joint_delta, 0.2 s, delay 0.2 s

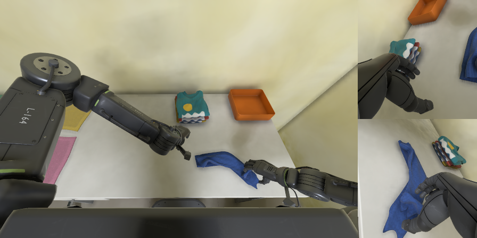R joints 60 98 -118 129 28 -9 23, 258 -316 830, 0 0 -100, 73 68 0, 54, tips 12 6 104, 18 73 105, 3 73 105, -11 73 102, -23 75 92. L joints 94 18 -126 127 29 -63 103, 378 -18 904, 0 0 -100, -87 50 1, 53, tips 13 -6 105, 18 -72 105, 3 -72 105, -11 -72 103, -23 -74 92. Torso joints 768. Base. Head 0 54. Camera 125 -2 1428, 58 0 -81, 0 -100 0

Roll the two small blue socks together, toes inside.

R544488449490447500550501t500499500i500500500m500500500r500500500l500499500 Lt500500500m500500500r501500500l500500500 B500500500
